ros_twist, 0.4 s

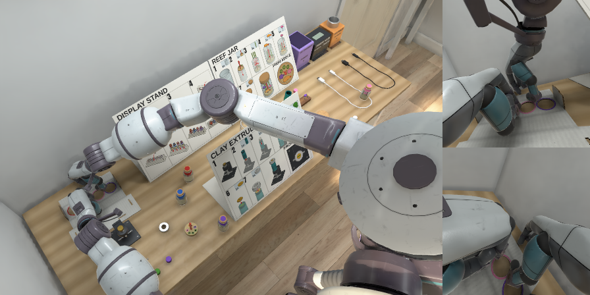R 982 -80 7, -7 -1 -100, 100 -2 -7, 27, tips 25 25 133, 25 90 135, 8 54 93. L 953 -28 16, 26 -46 -85, -85 31 -43, 0, tips 29 -54 100, 26 -59 153, 8 -54 93. Base. Camera 311 347 1185, 18 -53 -83, -95 -32 0

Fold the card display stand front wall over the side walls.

right_twist: {linear: {x: -0.006, y: 0.004, z: -0.025}, angular: {x: 0.00, y: 0.00, z: 0.00}}
right_gripper: {position: 0.028}
right_thumb: {thumb_x: 0.000, thumb_y: 0.000, thumb_z: 0.000}
right_index: {index_x: -0.002, index_y: 0.006, index_z: 0.000}
right_middle: {middle_x: 0.000, middle_y: 0.000, middle_z: 0.000}
left_twist: {linear: {x: 0.000, y: 0.000, z: -0.001}, angular: {x: 0.00, y: 0.00, z: 0.00}}
left_gripper: {position: 0.000}
left_thumb: {thumb_x: 0.000, thumb_y: 0.000, thumb_z: 0.000}
left_index: {index_x: 0.000, index_y: -0.001, index_z: 0.000}
left_middle: {middle_x: 0.000, middle_y: 0.000, middle_z: 0.000}
cmd_vel: {linear: {x: 0.000, y: 0.000}, angular: {z: 0.000}}
